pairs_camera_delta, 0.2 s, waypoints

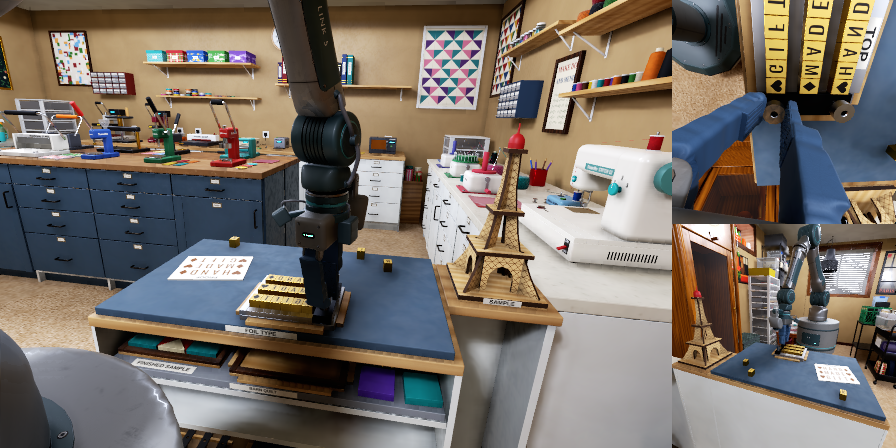R -14 113 565, -1 93 35, 40 -32 86, 22. Base. Camera 340, 3 -95 -30

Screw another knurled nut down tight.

position x=+4 y=+1 z=-3 rotation rx=-0.5 ry=+27.3 rz=+8.3 grip=-22 | base forward=+0 left=+0 turn_left=+0.0
